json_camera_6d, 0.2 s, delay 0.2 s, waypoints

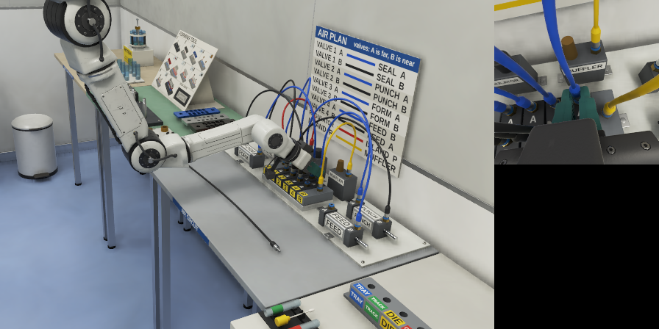R 208 21 1576, 66 44 61, 48 38 -79, 12. Base. Camera 1615, 5 -91 -42
{"arm": {"position": [0.208, 0.021, 1.576], "rotation": [0.577, -0.815, -0.042, 0.478, 0.379, -0.792], "gripper": 0.012}, "base": [0.000, 0.000, 0.000]}

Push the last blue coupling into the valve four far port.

{"arm": {"position": [0.208, 0.028, 1.578], "rotation": [0.579, -0.814, -0.046, 0.477, 0.384, -0.791], "gripper": 0.000}, "base": [0.000, 0.000, 0.000]}
